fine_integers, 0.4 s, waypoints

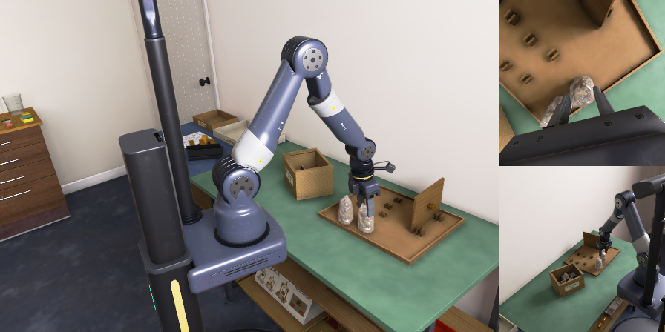R 477 -40 86, 13 -2 -99, -15 -99 0, 44. Base. Camera -238 -882 782, 33 84 -43, 91 -40 -9
47697,-3988,8643,31162,-2315,2021,4362,0,0,0

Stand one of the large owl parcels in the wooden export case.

47796,-2185,19566,31335,197,2196,3117,1,1,0
